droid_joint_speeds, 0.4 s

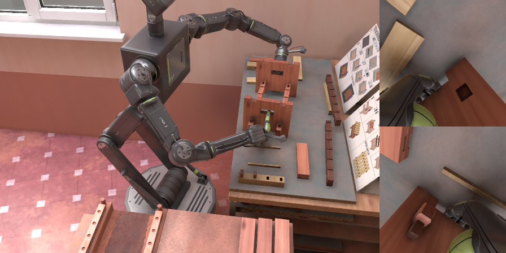R joints 48 23 -61 80 97 -57 118, 486 77 870, -6 100 4, 0 4 -100, 91, tips 15 -7 124, 21 99 125, 4 99 125, -13 99 121, -28 95 107. L joints 60 69 -84 58 146 -80 65, 452 393 876, 8 -100 0, -3 -1 100, 91, tips 15 3 124, 21 -102 125, 4 -102 125, -13 -102 122, -28 -97 106. Torso joints 408. Base. Camera 750 -1223 1972, -34 68 -65, 91 41 -4

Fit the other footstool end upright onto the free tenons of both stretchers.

[0.00, 0.00, 0.00, 0.00, 0.00, 0.00, 0.00, 0.21, 0.000, 0.000, 0.000, 0.000, 0.000, 0.000, 0.000, 0.000, 0.000, 0.000, 0.000, 0.000, 0.000, 0.000, 0.000, -0.01, 0.01, 0.01, 0.15, -0.02, 0.10, 0.11, 0.21, 0.000, 0.000, 0.000, 0.000, 0.000, 0.000, 0.000, 0.000, 0.000, 0.000, 0.000, 0.000, 0.000, 0.000, 0.000, 0.000, 0.000, 0.000, 0.000]
